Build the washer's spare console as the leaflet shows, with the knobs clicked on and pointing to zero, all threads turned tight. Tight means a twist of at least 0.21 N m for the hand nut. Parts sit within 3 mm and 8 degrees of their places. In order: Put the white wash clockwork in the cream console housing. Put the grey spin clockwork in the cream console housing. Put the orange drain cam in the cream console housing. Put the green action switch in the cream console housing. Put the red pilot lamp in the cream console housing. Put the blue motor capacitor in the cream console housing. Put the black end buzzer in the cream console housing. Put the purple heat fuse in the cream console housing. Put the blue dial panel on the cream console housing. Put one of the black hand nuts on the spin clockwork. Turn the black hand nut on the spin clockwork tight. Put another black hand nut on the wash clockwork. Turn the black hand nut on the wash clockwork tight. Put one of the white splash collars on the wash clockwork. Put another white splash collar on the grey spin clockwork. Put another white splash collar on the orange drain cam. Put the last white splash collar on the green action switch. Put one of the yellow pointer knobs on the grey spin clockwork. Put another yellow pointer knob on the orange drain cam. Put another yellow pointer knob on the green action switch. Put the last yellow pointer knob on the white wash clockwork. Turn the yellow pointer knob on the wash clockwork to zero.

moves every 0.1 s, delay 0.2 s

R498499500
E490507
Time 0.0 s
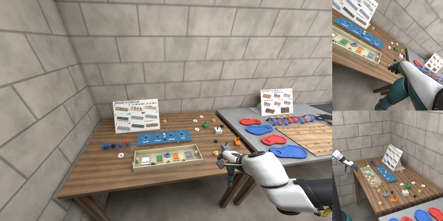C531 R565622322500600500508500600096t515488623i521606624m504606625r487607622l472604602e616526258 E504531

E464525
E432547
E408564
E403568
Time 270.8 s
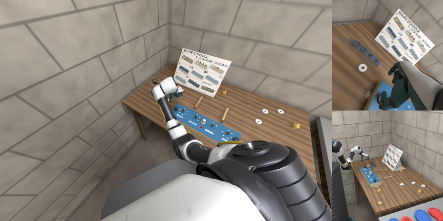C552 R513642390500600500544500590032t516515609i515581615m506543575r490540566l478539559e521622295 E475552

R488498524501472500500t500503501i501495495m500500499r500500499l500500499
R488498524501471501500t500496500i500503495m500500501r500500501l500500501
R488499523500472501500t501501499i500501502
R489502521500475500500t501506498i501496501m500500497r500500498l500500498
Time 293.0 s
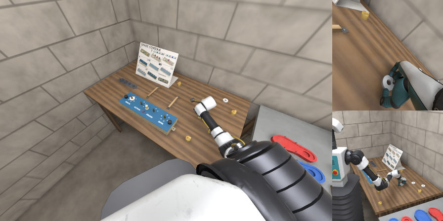C552 R571678390500600500533500594022t516521606i517572607m506543566r490540559l479540553e571621287 E475552

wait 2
R499491500
R499484499
R500477500
R499472499
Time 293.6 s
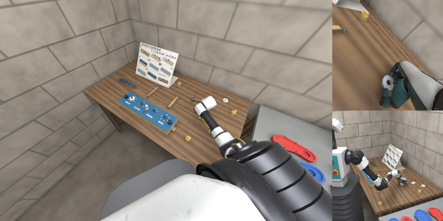C552 R571676390500600500533500594022t516521606i517573608m506544564r490541557l478541552e572621287 E475552

R499460500
R499452499
R498446499499498500500
R494446498499496500500
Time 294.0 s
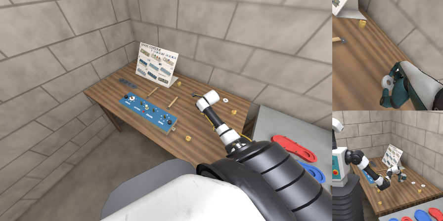C552 R571663390500600500534500594022t516521606i517573608m506544564r490541557l478541552e577617287 E475552

R482457493500488500500
R471473488500480500500
R463487484499474500500
R459494483499471501500
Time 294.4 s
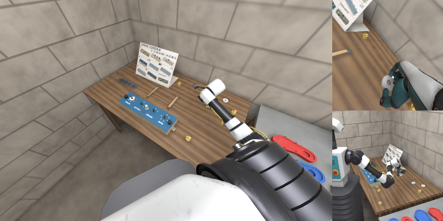C552 R566644388500600500522500598022t516521606i517573608m506544564r490541557l478541552e587610289 E475552

R457498483500469501500
R456499483500469501500
R456500483500469501500
R457499483500469501500
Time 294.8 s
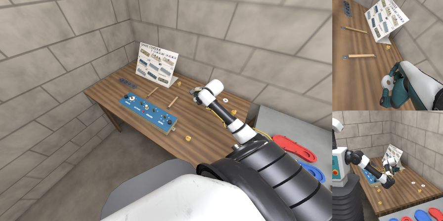C552 R550642381500600500480500598022t516521606i517573608m506544564r490541557l478541552e589609287 E475552

R457498483500470501500
R457499483500470500500
R456498483500469500500
R456498482499469501500
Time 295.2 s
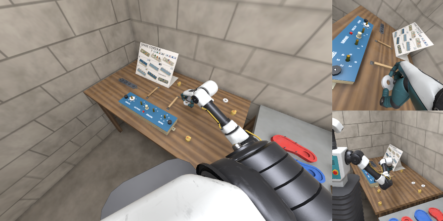C552 R532642374500600500441500580022t516521606i517573608m506544564r490541557l478541552e584613287 E475552

R457498482499469501500
R459499483500470500500
R460499484500472500500
R463498484500474500500
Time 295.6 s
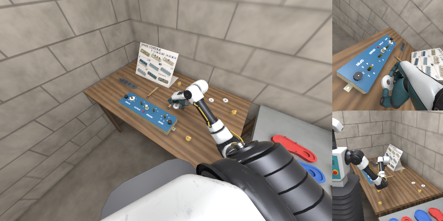C552 R517642368500600499414500551022t516521606i517573608m506544564r490541557l478541552e570620290 E475552

R469498487500478500500
R476498490500483500500
R486499494500491500500
hold
